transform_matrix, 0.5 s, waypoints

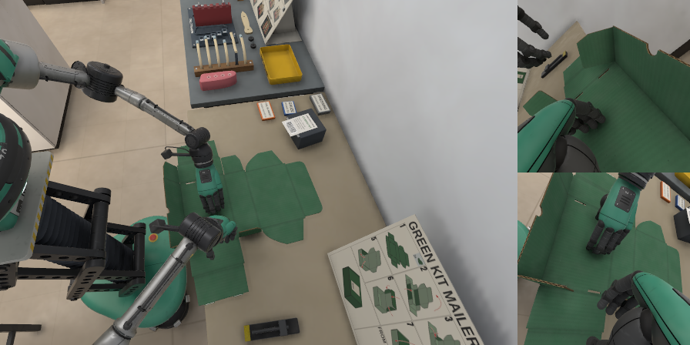R 450 -160 924, -8 -35 -94, 33 87 -35, 37, tips 15 19 124, 21 71 125, 4 72 125, -13 73 122, -28 74 109. L 440 42 817, 3 0 -100, -2 100 0, 84, tips 15 3 125, 21 -96 125, 4 -96 125, -12 -97 122, -27 -97 106. Base. Camera 515 -366 1645, 12 49 -86, 98 -20 2
right matrix: -0.939 0.334 -0.080 0.450 0.340 0.875 -0.345 -0.160 -0.045 -0.352 -0.935 0.924; gripper: 0.037; thumb: 0.015 0.019 0.124; index: 0.021 0.071 0.125; middle: 0.004 0.072 0.125; ring: -0.013 0.073 0.122; little: -0.028 0.074 0.109
left matrix: -0.999 -0.017 0.033 0.440 -0.017 1.000 -0.001 0.042 -0.033 -0.002 -0.999 0.817; gripper: 0.084; thumb: 0.015 0.003 0.125; index: 0.021 -0.096 0.125; middle: 0.004 -0.096 0.125; ring: -0.012 -0.097 0.122; little: -0.027 -0.097 0.106
base: 0.000 0.000 0.000

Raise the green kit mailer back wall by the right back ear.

right matrix: -0.995 0.092 0.038 0.515 0.088 0.991 -0.103 -0.123 -0.048 -0.099 -0.994 0.920; gripper: 0.035; thumb: 0.015 0.022 0.124; index: 0.021 0.072 0.125; middle: 0.004 0.073 0.125; ring: -0.013 0.073 0.121; little: -0.027 0.075 0.109
left matrix: -1.000 -0.011 0.014 0.435 -0.010 0.999 0.040 0.046 -0.015 0.040 -0.999 0.805; gripper: 0.082; thumb: 0.015 0.002 0.124; index: 0.021 -0.096 0.126; middle: 0.006 -0.095 0.127; little: -0.027 -0.098 0.106
